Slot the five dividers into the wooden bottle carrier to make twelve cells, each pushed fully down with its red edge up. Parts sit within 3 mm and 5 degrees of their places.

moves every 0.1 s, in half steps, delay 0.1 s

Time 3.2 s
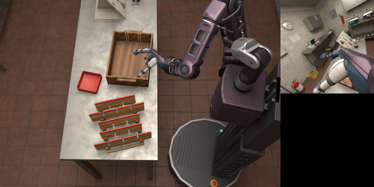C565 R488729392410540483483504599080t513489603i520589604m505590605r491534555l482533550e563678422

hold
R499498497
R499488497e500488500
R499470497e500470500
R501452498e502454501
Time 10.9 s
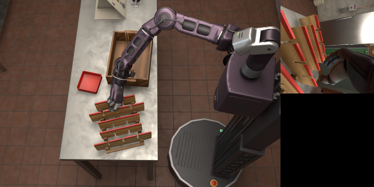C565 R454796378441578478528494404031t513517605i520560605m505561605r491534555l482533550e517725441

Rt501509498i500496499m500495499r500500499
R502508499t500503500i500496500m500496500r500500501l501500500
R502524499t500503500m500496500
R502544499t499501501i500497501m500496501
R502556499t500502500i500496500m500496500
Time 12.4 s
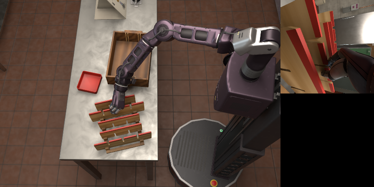C565 R454814378441578478528494404002t512529605i520543606m505544606r492534556l483533550e517741438

Rt506536477i496481489l501500498
Rt506535478i495479489m499483490r500500498l501500498
Rm499483489r500500498
Rr500500498l500500498
hold
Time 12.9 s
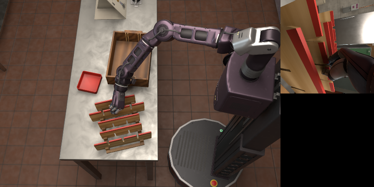C565 R454814378441578478528494404000t513532604i520544606m505544605r492534552l483533547e517741438

Rr500500498l500500498
R500500500
hold
Rr500501498l500501499
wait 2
R502478499
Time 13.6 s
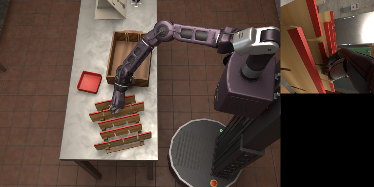C565 R454814378441578478528493404000t513532604i520544606m505544604r492534548l482534544e517741438

R502454499
R504420499i494479488m498483489r499501499l500501499
R510398499
R517382508
R525386518
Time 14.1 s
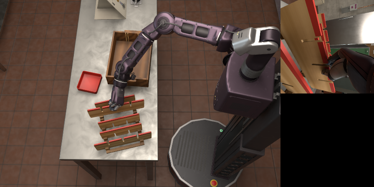C565 R455801379441578478528494404000t513532604i520543606m505544604r491535547l482535543e517730441

R533412547499506498500
R537444571499512498500
R529472579498524499500
R518490568498534499500
R509498556499542498500
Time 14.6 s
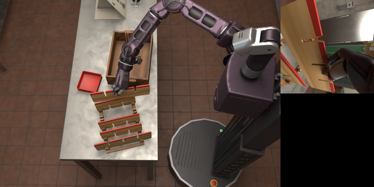C565 R461783391440578482520493402000t513532604i520543606m506544604r491535547l482535543e526713454

R507500550499542498500
R505498548499542498500
R503498551499542498500
R501500549499544498500
R501500549500542500500
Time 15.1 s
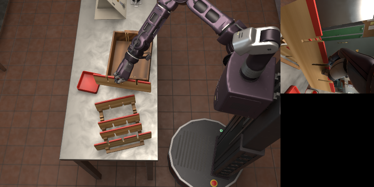C565 R463783405438579502486492401000t513532604i520543606m506544604r491535547l482535543e533712462

R500500548498542501500
R503500549498542501500
R503502549499544498500
R501500549499542498500e514512515
R498500548499542498500e518522520
